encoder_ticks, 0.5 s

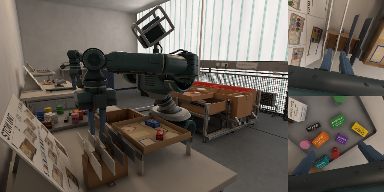R joints 116 73 -100 107 -78 102 -115, 400 -371 981, -1 0 -100, -51 -86 0, 110. L joints 105 44 -101 66 -79 94 -74, 567 335 956, 1 -1 -100, -100 9 -1, 21. Torso joints 303. Base. Camera 769 824 1169, -60 -77 -21, -79 62 -1
3370,2881,907,3267,1159,3210,744,110,3247,2544,899,2795,1146,3114,1206,21,303,0,0,2048

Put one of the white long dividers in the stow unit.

3370,2882,907,3267,1159,3210,744,110,3199,2555,892,2816,1128,3061,1214,21,303,0,0,2048
